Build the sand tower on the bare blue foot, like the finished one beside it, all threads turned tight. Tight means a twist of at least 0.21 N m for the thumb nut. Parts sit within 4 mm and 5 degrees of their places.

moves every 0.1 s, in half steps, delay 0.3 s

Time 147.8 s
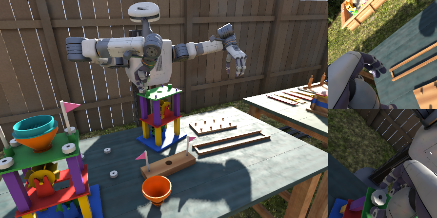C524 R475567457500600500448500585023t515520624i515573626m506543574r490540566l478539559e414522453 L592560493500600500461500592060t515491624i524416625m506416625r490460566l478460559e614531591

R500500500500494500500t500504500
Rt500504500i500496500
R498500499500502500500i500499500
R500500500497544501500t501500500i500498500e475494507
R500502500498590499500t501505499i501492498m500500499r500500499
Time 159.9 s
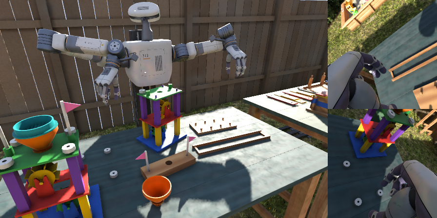C524 R441575437500600500462501408032t515514624i515579626m506544574r490541565l478539559e373513477 L592560493500600500461500592060t515491624i524416625m506416625r490460566l478460559e614531591

R407602455498476499500
R414604459498482499500
R423600464498488499500
R439590473
R454578480
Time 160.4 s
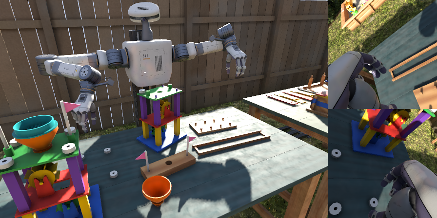C524 R418599426500600501484501401032t515514624i515579626m506544574r490541566l479539559e352542494 L592560493500600500461500592060t515491624i524416625m506416625r490460566l478460559e614531591

R473560487
R485544493
R497524497
hold
hold
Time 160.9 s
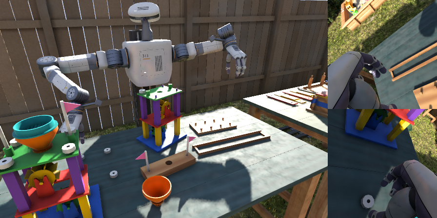C524 R406619420501600500487500401032t515514624i515579626m506544574r490541566l479539559e350546500 L592560493500600500461500592060t515491624i524416625m506416625r490460566l478460559e614531591

hold
R500516500499500502500t500505500i500495500
R500534500
R500548500t500505500i500494500
R500546500t500504500i500494500
R500536500t500504500i500494500
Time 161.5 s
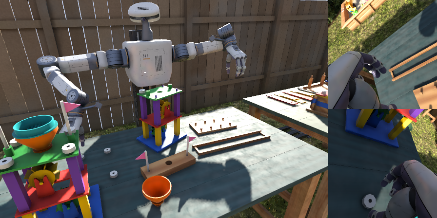C524 R405621420501600500487500401031t515515624i515578626m506544574r490541566l479539559e350545498 L592560493500600500461500592060t515491624i524416625m506416625r490460566l478460559e614531591

R500524500t500504500i500494500
R500512500t500504500i500494500
Rt500504500i500493500
Rt500505500i500493500
R500500500t500501500i500497500
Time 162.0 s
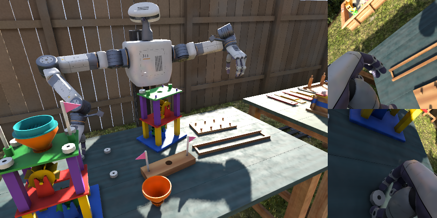C524 R405631420500600500487500401019t515522624i515569626m506544574r490541566l479539559e353545494 L592560493500600500461500592060t515491624i524416625m506416625r490460566l478460559e614531591

Rt500506499i501493498m500500499
Rt501512497i502488496m500500497r500500497l500500497
Rt501516496i502485495
R500494500m500500497r500500497l501500497
R500480500500498500500t501517496i502485495m500500497r500500497l501501498
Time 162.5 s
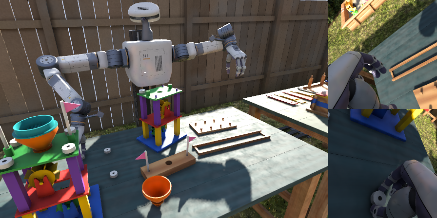C524 R405632420500600500487500401015t515524625i515564626m506544574r490541566l479539559e353545493 L592560493500600500461500592060t515491624i524416625m506416625r490460566l478460559e614531591

R507462498500492500500m500500497l501501498
R515442498500484500500t502516496m500500497r500500497l500500498
R533424494500472500500m500500497l500500498
R554408494500462500500m500500497r500501497l500500498
R580398493500450500500
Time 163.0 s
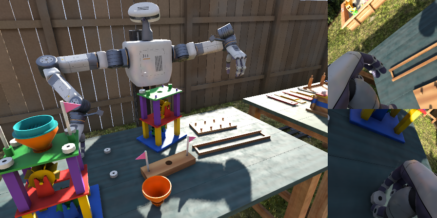C524 R406628420500600500489500401013t515525625i515563626m506544569r490541561l479540555e352545495 L592560493500600500461500592060t515491624i524416625m506416625r490460566l478460559e614531591

R595394496502440501500m500500497r500501498l500501498
R605398499502432501500
R610402505500428500500m500501497r500501498
R610408509500426500500
R610412515501424498500
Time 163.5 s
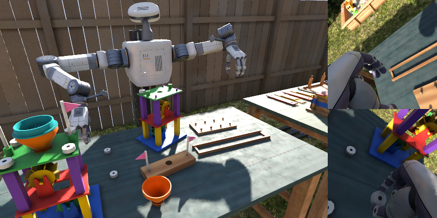C524 R420606419500600500523500403013t515525625i515563626m506544565r490542558l479540552e352544495 L592560493500600500461500592060t515491624i524416625m506416625r490460566l478460559e614531591

R609418519501424498500
R609422525501424498500
R610424530500422500500
R608428536501422498500
R609432540501424498500
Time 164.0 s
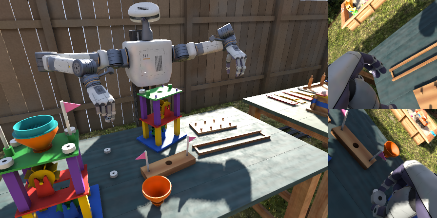C524 R447584421500600500576500435014t515525625i515563626m506545562r490542556l478541551e360535483 L592560493500600500461500592060t515491624i524416625m506416625r490460566l478460559e614531591

R609434546501424498500
R611438553500424500500
R613440560500424500500e610470442
R615446569500426500500e619472447
R615452575501428498500e622472456
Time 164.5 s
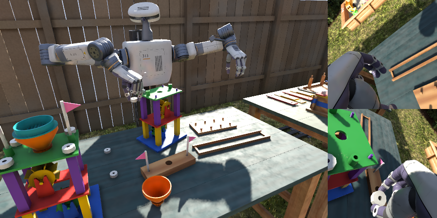C524 R473566430500600500600500493014t515525625i515563626m506545562r490542556l478541551e378527467 L592560493500600500461500592060t515491624i524416625m506416625r490460566l478460559e614531591

R611466582501434498500e622480464
R601482586502442501500e615486475
R584504580500452500500e598498482
R563526566500460500500e575508488
R539542543501472498500
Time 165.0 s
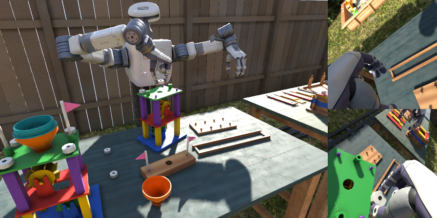C524 R501554447501600500585500552014t515525625i515563626m506545562r490542556l478541551e406520456 L592560493500600500461500592060t515491624i524416625m506416625r490460566l478460559e614531591

R520544523500482500500
R508534509500490500500
R501518503
hold
hold
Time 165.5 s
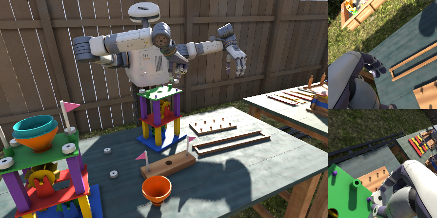C524 R515559462500600500565500576014t515525625i515563626m506545562r490542556l478541551e423522452 L593560493500600500461500592060t515491624i524416625m506416625r490460566l478460559e614531591

hold
R502500501
R503502503
R503506503
R501510503
R500512500
